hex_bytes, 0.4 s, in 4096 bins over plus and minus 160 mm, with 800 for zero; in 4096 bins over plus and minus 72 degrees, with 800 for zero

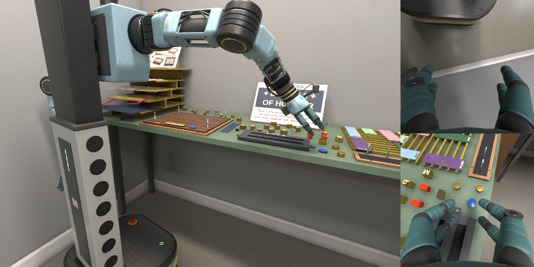R 413 186 723, 64 76 -15, -22 0 -97, 40, tips 19 -28 130, 19 28 131, -19 28 131, -19 -28 131. L -666 594 986, -12 98 -15, -61 -19 -77, 112, tips 19 66 131, 19 -66 131, -19 -66 131, -19 66 131. Base. Camera 1074, 0 29 96, 100 -2 0

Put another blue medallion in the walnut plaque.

86985A9EA800800800A2C800800800800800800800800800800800800800800800800800800000800800800800800800800800800800800800800800800
